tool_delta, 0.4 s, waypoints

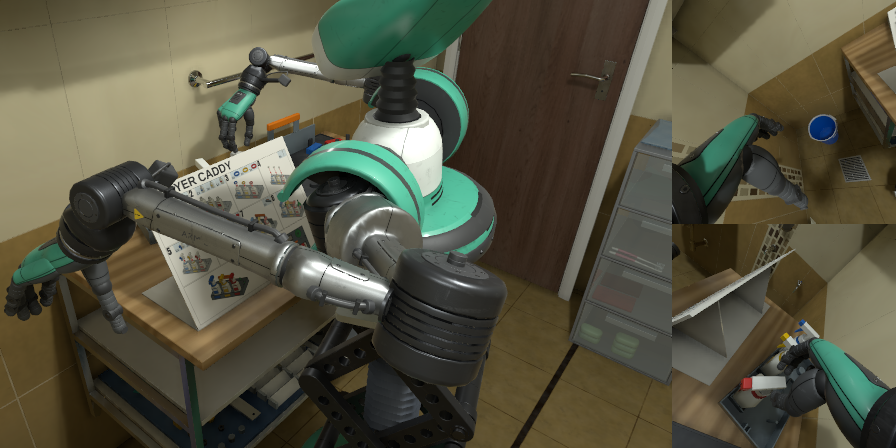R -228 588 1358, 1 100 0, -63 1 -78, 32, tips 15 23 124, 23 71 126, 6 70 126, -10 40 66, -21 39 60. L -298 462 531, 1 100 0, 94 -1 -35, 96, tips 15 12 123, 21 -106 124, 4 -106 125, -12 -107 122, -28 -104 102. Base. Camera 797, 2 52 86, 100 -4 0

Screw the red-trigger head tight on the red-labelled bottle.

R500502500500501442501t500500500m500499500l500500500 L500500500 B500500500
